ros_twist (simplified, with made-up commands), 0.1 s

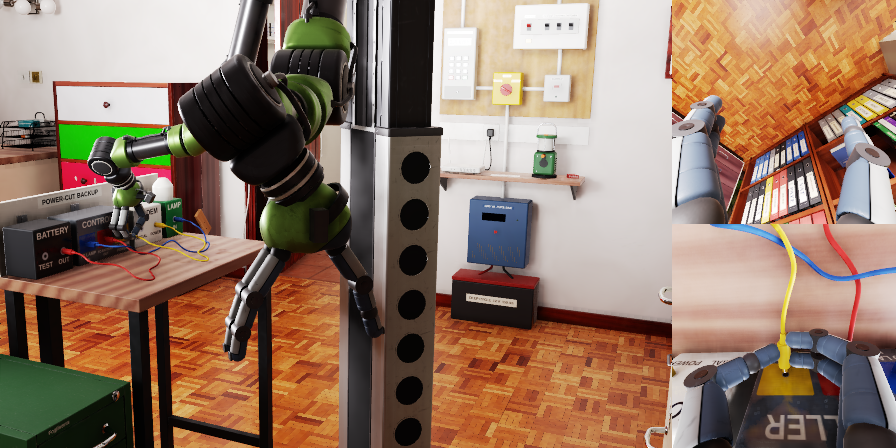R 352 -533 842, -4 -2 -100, 69 72 -4, 6, tips 0 -12 128, 12 10 130, -12 11 130. L 316 715 1007, 0 0 -100, -100 0 0, 126, tips 0 75 145, 12 -74 147, -12 -74 147. Base. Camera 550 1373 1261, -37 -91 -20, -93 37 1

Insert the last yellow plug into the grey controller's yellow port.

right_twist: {linear: {x: 0.023, y: -0.023, z: 0.000}, angular: {x: 0.00, y: 0.00, z: 0.00}}
right_gripper: {position: 0.000}
right_thumb: {thumb_x: 0.000, thumb_y: 0.000, thumb_z: 0.000}
right_index: {index_x: 0.000, index_y: 0.000, index_z: 0.000}
right_middle: {middle_x: 0.000, middle_y: 0.000, middle_z: 0.000}
left_twist: {linear: {x: 0.000, y: 0.000, z: 0.000}, angular: {x: 0.00, y: 0.00, z: 0.00}}
left_gripper: {position: 0.126}
left_thumb: {thumb_x: 0.000, thumb_y: 0.000, thumb_z: 0.000}
left_index: {index_x: 0.000, index_y: 0.000, index_z: 0.000}
left_middle: {middle_x: 0.000, middle_y: 0.000, middle_z: 0.000}
cmd_vel: {linear: {x: 0.000, y: 0.000}, angular: {z: 0.00}}
